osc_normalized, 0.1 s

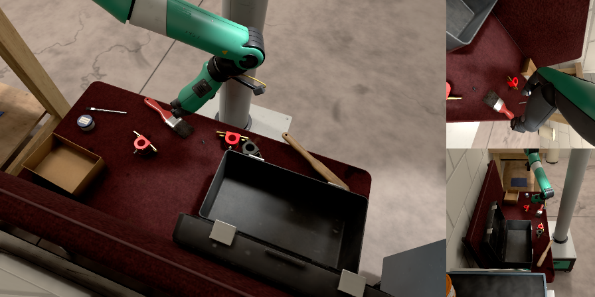R 85 -81 173, -36 -48 -80, 89 -43 -14, 45, tips 21 13 153, 21 102 155, 8 55 93. Camera 543 188 844, -46 -15 -88, -36 93 2

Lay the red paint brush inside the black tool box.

[-0.010, -0.059, -0.060, -0.067, -0.028, 0.034, 0.24, 0.000, 0.000, 0.000, 0.000, 0.000, 0.000, 0.000, 0.000, 0.000]
